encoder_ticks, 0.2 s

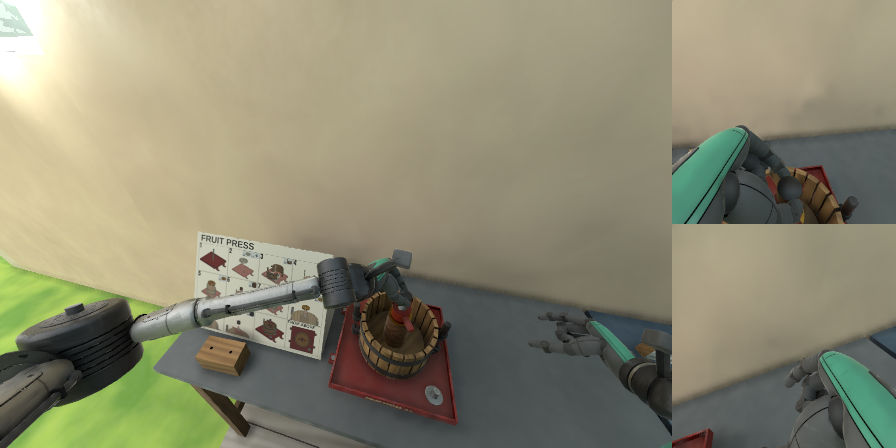R joints 25 112 -85 118 110 32 46, 331 -477 196, 59 48 -65, 64 -77 1, 47, tips 15 4 124, 15 89 125, 6 43 74, -10 40 66, -21 39 60. L joints 59 22 -81 109 30 -53 95, 394 -175 264, -13 -63 -76, -98 20 0, 12, tips 15 -27 124, 15 -64 125, 6 -45 63, -10 -42 56, -22 -42 51. Torso joints 400. Base. Camera 93 -6 675, 81 -5 -58, -6 -100 0
2331,3317,1080,3387,3301,2415,2575,47,15,4,124,15,89,125,6,43,74,-10,40,66,-21,39,60,2720,2296,1130,3292,2390,1446,3131,12,15,-27,124,15,-64,125,6,-45,63,-10,-42,56,-22,-42,51,400,0,0,2048

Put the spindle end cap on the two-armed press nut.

2331,3317,1080,3387,3301,2415,2576,48,15,4,124,15,89,125,6,43,74,-10,40,66,-21,39,60,2707,2293,1124,3283,2374,1455,3133,0,16,-42,120,17,-50,121,6,-45,63,-11,-42,56,-21,-41,51,400,0,0,2048
